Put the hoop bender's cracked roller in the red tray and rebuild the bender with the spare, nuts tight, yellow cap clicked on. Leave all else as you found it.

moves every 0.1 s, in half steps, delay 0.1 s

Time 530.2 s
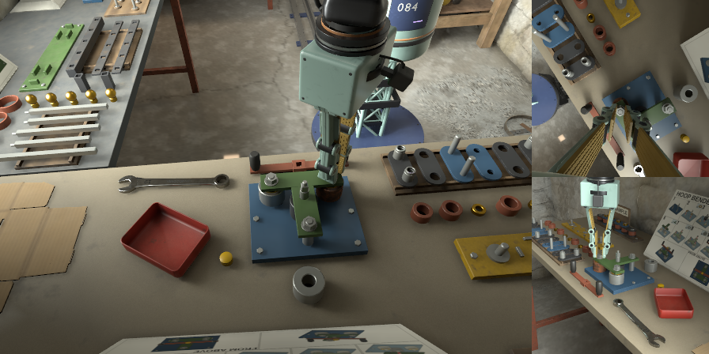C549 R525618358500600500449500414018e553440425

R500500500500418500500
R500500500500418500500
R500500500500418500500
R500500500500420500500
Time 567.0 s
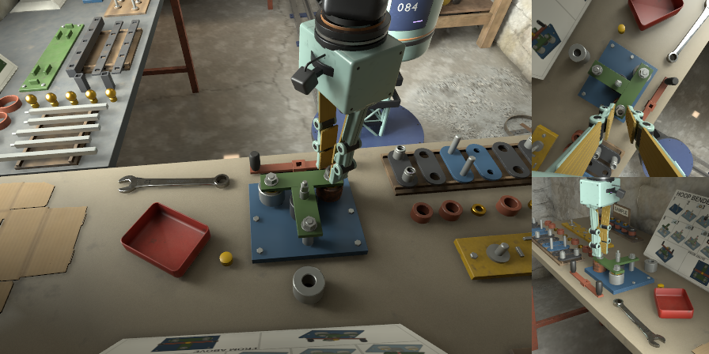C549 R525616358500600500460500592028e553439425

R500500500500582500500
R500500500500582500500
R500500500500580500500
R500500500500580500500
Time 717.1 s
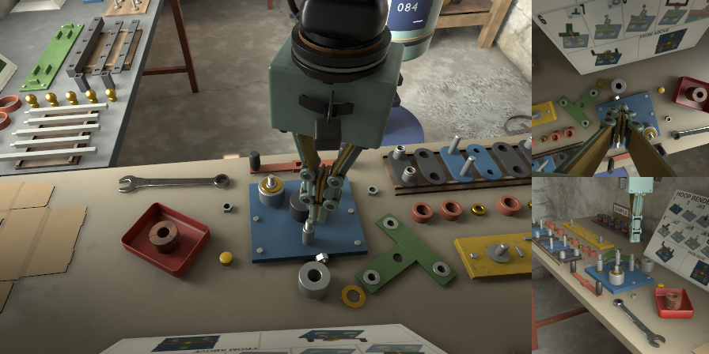C549 R516606328500600499406500534000e551451417

R500504496500500500540
R501508488502500499540
R497518472502500499540
R495528460502500499540
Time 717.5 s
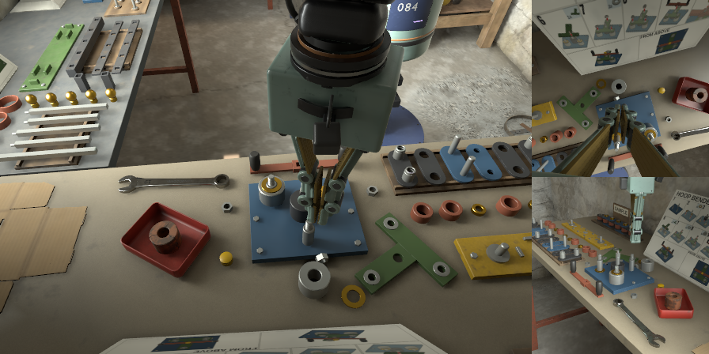C549 R516607327500600500406500534009e551452416

R494540445500500500540
R494548440498500501528
R496548453498500501500
R496540471
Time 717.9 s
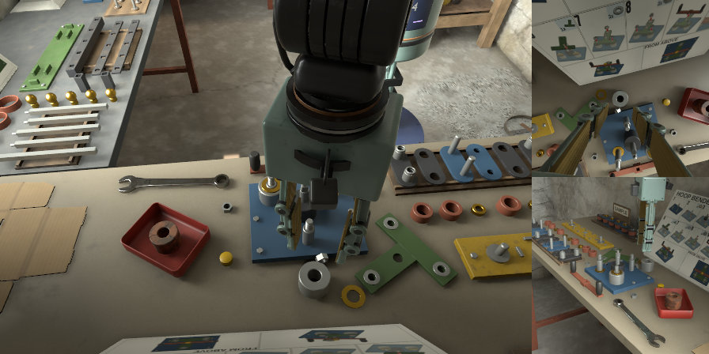C549 R515614316500600501406500534066e550466408

R498526487
R501516497
hold
hold
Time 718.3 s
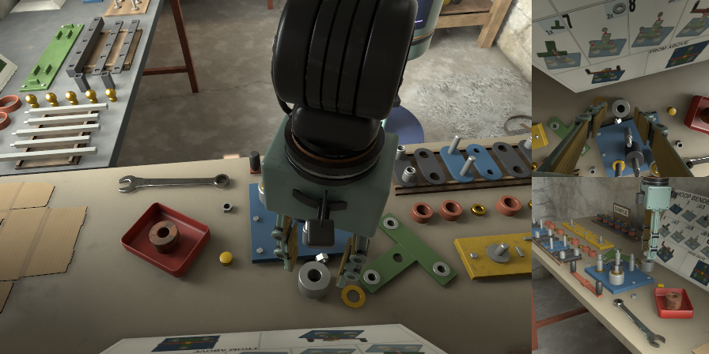C549 R515621312500600501406500534066e549473405

hold
hold
R498514501
R497530504
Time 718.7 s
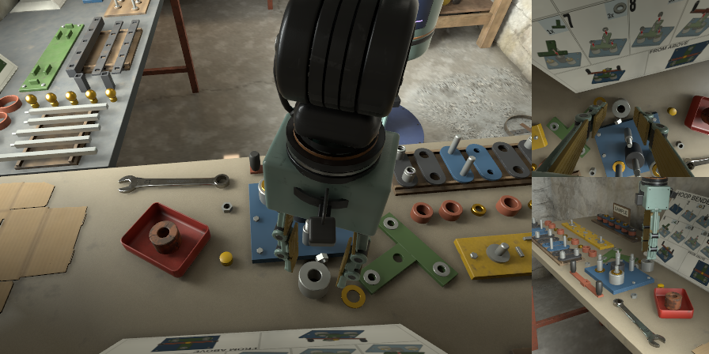C549 R515621312500600500406500534066e549472405

R497544504
R499544503
R498536501
R500526500
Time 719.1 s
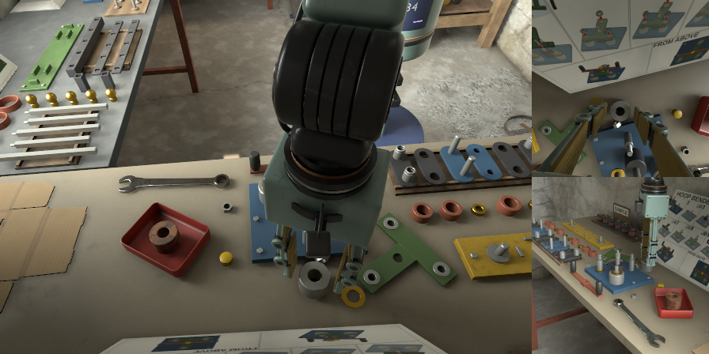C549 R514630313500600501406500534066e548478403

R500512500
hold
hold
R500498500500500500460
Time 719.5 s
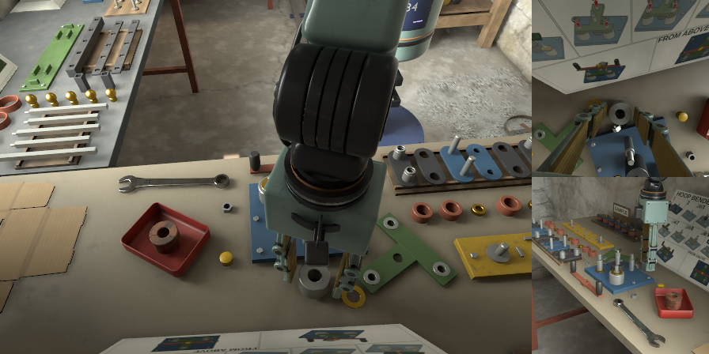C549 R514632313500600500406500534066e548479403

R500500500500500500460
R499500498500500500460
R500500500500500500460
R500500500500500500490
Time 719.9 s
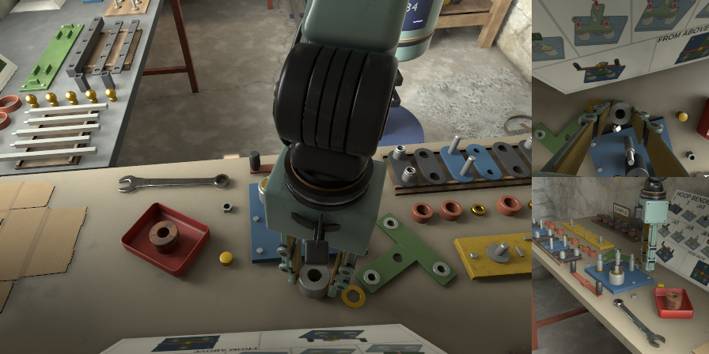C549 R514632313500600500406500534049e548479403

R500500500500500500490
R500500500500500500490
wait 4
R500494500
R500486500
R500466500
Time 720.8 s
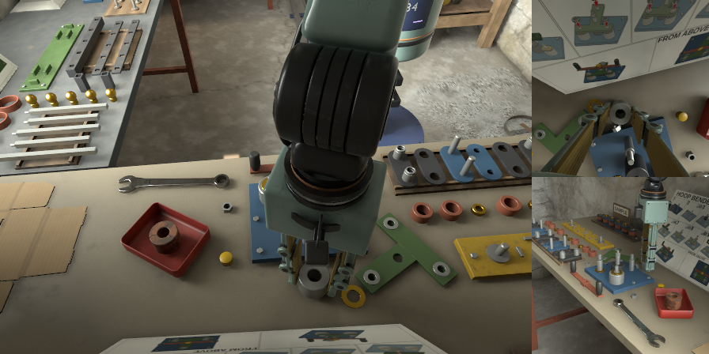C549 R514632313500600500406500534049e548479403

R501448502
R503428514
R507422526
R509424536500502500500
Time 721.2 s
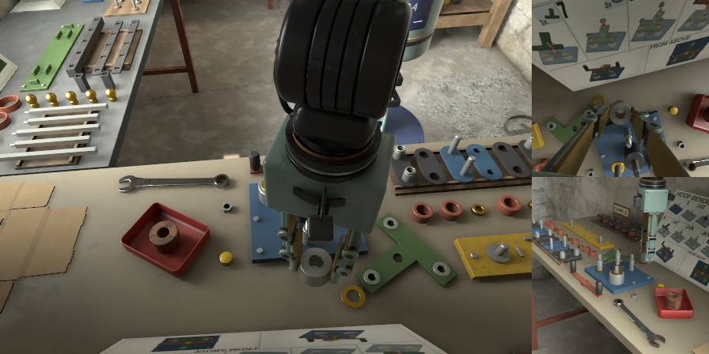C549 R515621315500600500406500534049e549472406

R511436544
R514450554
R518456565
R520468578504502498500
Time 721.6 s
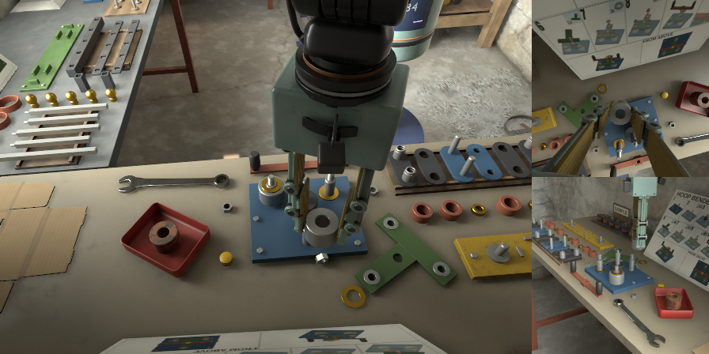C549 R518607327499600498406500535049e552451416

R522478590
R524486595505502497500
R524492595
R522502583506502499500
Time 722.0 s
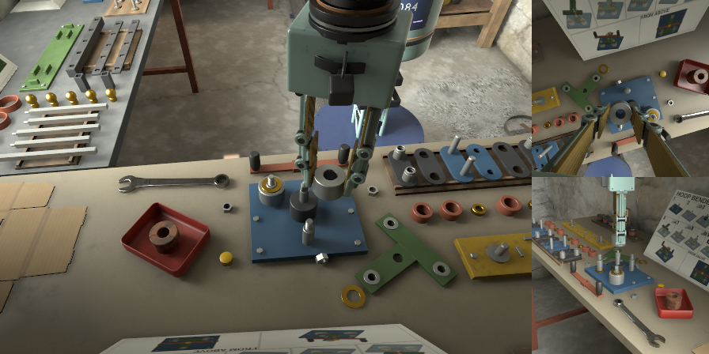C549 R522604347500600498407500536049e554437426

R519512567
R512524545
R507532528
R505540513
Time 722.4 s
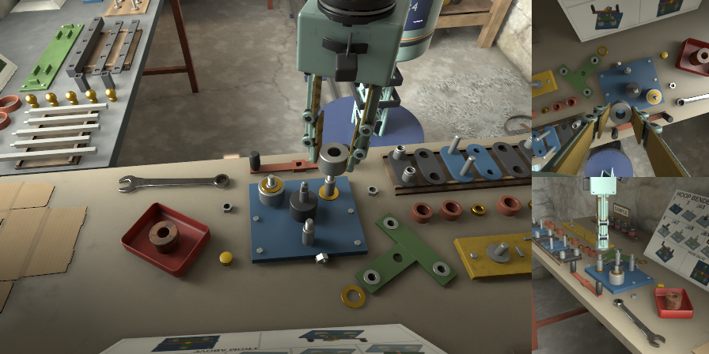C549 R525608357500600499407500537049e555434429

R502540504
R500530500
R500518500
R500504500
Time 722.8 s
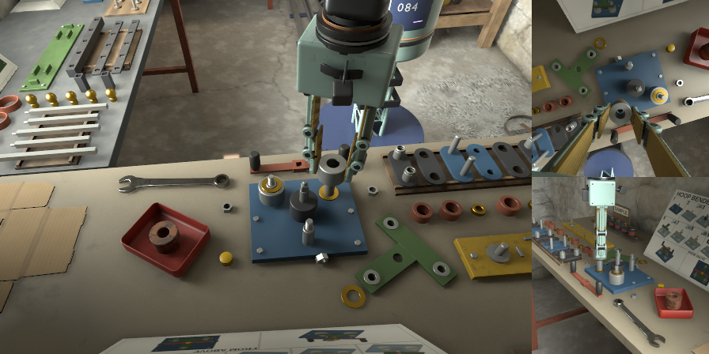C549 R525616358500600501407500537049e553439425

hold
R500498500
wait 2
R500502500
R501508502
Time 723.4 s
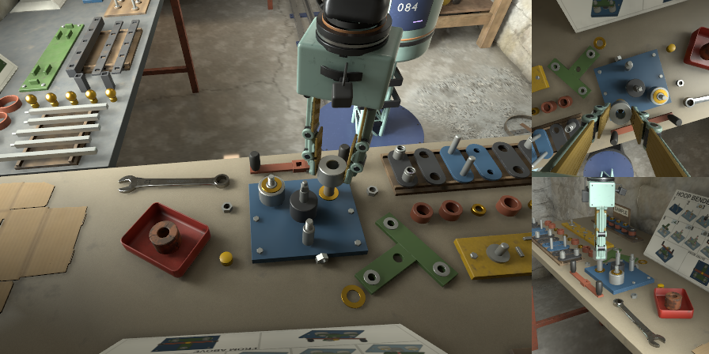C549 R525617358500600500407500537049e553439425

R501510502
R501506502
R500502500
hold
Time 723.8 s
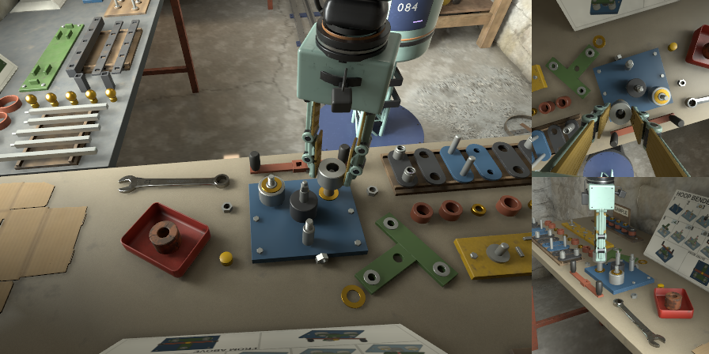C549 R525619358500600500407500537049e553440424

hold
hold
R500508500
R500522500
R500532500
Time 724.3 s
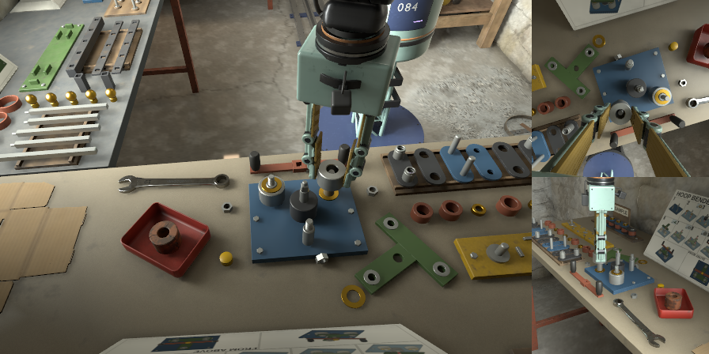C549 R525620358500600501407500537049e552441424

R500532500
R500524500
R500518500
R501506502
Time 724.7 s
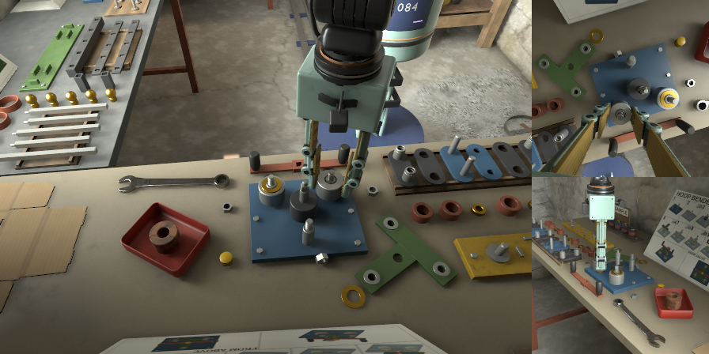C549 R525628358500600501407500537049e551446420

hold
hold
R500502500500500500511
hold
hold
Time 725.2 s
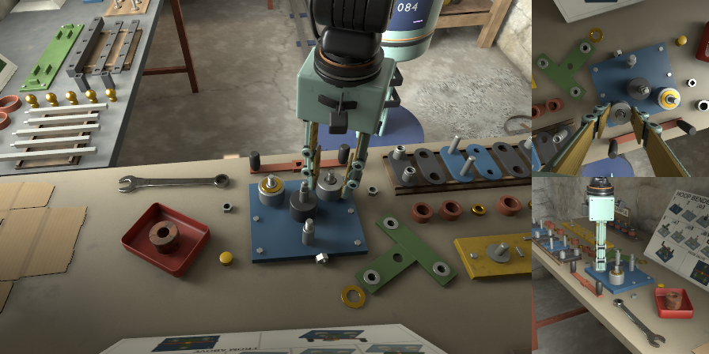C549 R525628358500600500407500537049e551446420

hold
hold
hold
R500496500
R500490500
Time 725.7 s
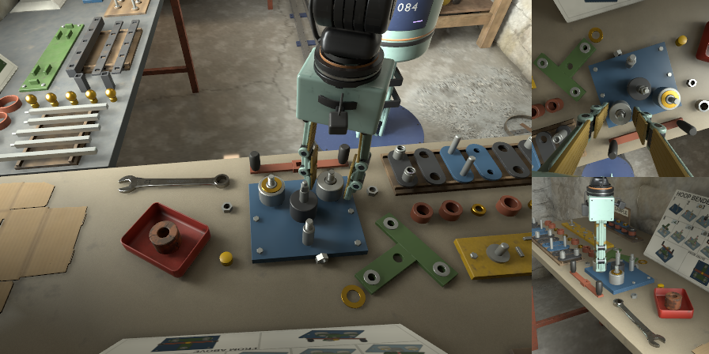C549 R525628358500600500407500537060e551446420

R500478500
R500462500
R499444498500508500484
R500424491500520500500
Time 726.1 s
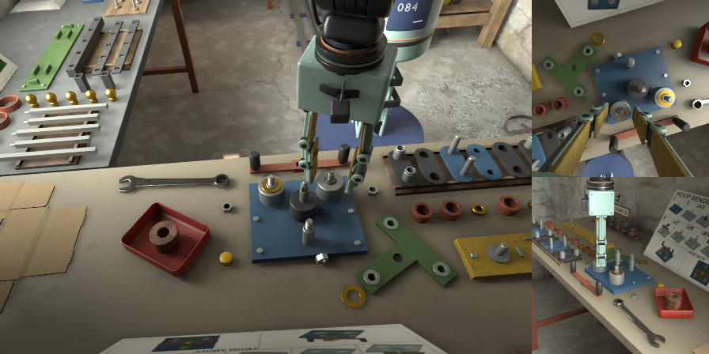C549 R525622358500600500407500537060e552443422

R497424472502534499500
R494440449502550499500
R492464428502564499500
R492478414502572499500
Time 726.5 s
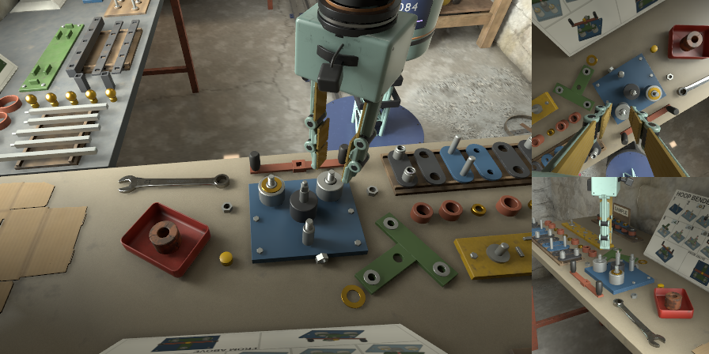C549 R525607350500600500422500563044e555436427

R490486406500574500500
R488492403500576500500
R489502409498570501500
R490516420496556502500
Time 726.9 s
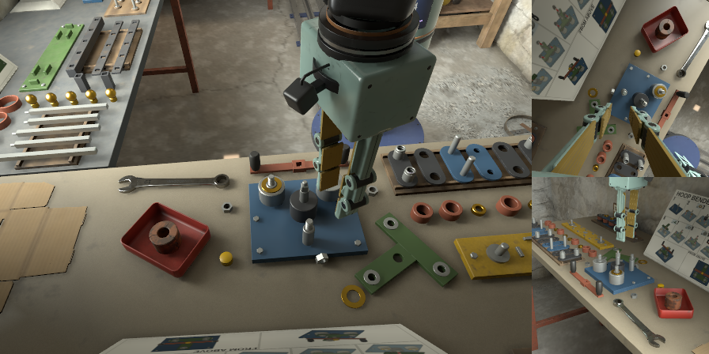C549 R523604331500600502467498594044e555446419

R494536440496540502500
R496556466496524500500
R498566487
R499562498494502501500
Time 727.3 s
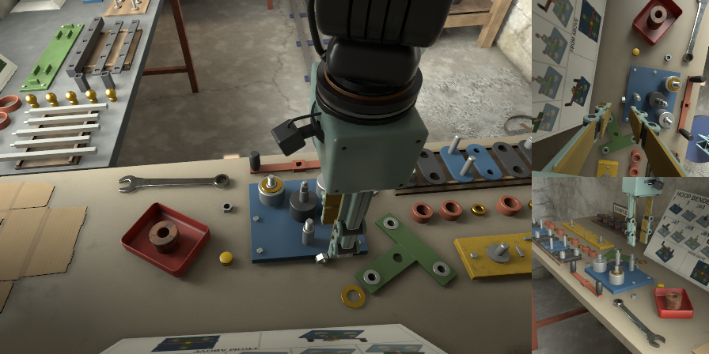C549 R522612320501600502493498600044e554459411

R500546500
R500530500
R500514500498500501500
hold
